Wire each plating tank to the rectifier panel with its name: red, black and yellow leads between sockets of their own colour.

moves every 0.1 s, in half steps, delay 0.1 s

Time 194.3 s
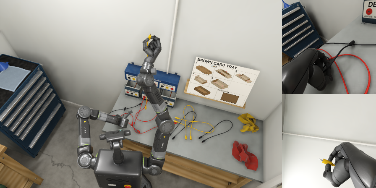C554 R502671460460435565585500553001t519535606i519556608m507545563r490543556l478542550e527770390 L448900465517596522578500438000t516458607i520450608m506455563r490457556l478458551e388824437

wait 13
Lt503493496i501506495m500500501r500500501
Lt501504501i499495499m500501505r500501502l501502503
Lt501517501i498482500m500499507r500501505l501502506
Lt500521500i496477500m500501509r500502505l501502507
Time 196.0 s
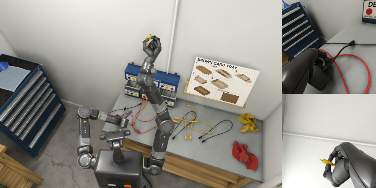C554 R502671460460435565585500553001t519535606i519556608m507545563r490543556l478542550e527770390 L448900465517596522578500438000t517458607i522449607m506456564r490457557l478458551e388824437

Lt500518499i497482500m500501507
Li497491499r500500502l500501504
Li498497500m500500502r500500502l500500502
Lr500500502l500500501
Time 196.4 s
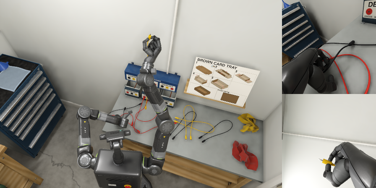C554 R502671460460435565585500553001t519535606i519556608m507545563r490543556l478542550e527770390 L448900465517596522578500438023t517479606i517427607m506457574r490459562l479461558e388824437

Lr500500502
Lr500500502
hold
Lr500501501
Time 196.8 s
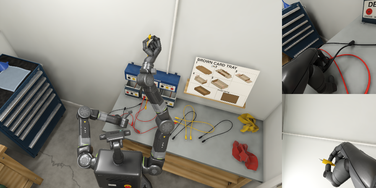C554 R502671460460435565585500553001t519535606i519556608m507545563r490543556l478542550e527770390 L448900465517596522578500438024t517480606i516425608m506457574r490459564l479461560e388824437

Lr500501501
hold
L499492499
L499482499
L499470499501500499500
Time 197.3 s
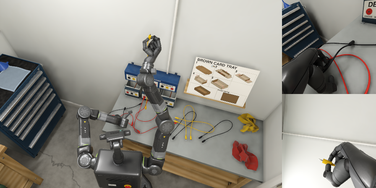C554 R502671460460435565585500553001t519535606i519556608m507545563r490543556l478542550e527770390 L448899465517596522578500438024t517480606i516425608m506457574r490460566l479461560e388824437

L500462497
L497458497503502497500e489474491
L497454497504502496500e485472489
L495450494506504495500e477468486
